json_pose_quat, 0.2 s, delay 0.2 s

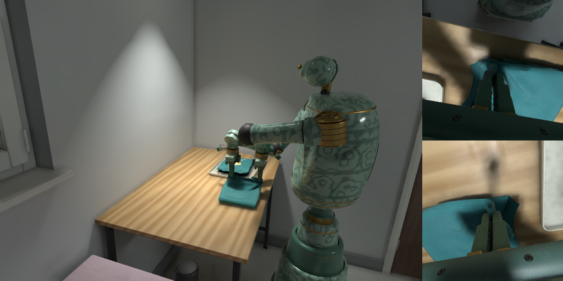R 462 -128 87, -1 0 -100, -9 -100 0, 4. L 306 -115 86, 0 0 -100, 10 100 0, 5. Base. Camera 228 1219 704, 24 -92 -30, -97 -26 2
{"right": {"position": [0.462, -0.128, 0.087], "rotation": [0.001, -0.999, 0.044, 0.004], "gripper": 0.004}, "left": {"position": [0.306, -0.115, 0.086], "rotation": [0.001, 0.048, 0.999, 0.002], "gripper": 0.005}, "base": [0.000, 0.000, 0.000]}

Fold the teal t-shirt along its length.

{"right": {"position": [0.461, -0.136, 0.056], "rotation": [0.001, -0.999, 0.044, 0.003], "gripper": 0.000}, "left": {"position": [0.305, -0.122, 0.057], "rotation": [0.002, 0.048, 0.999, 0.000], "gripper": 0.007}}
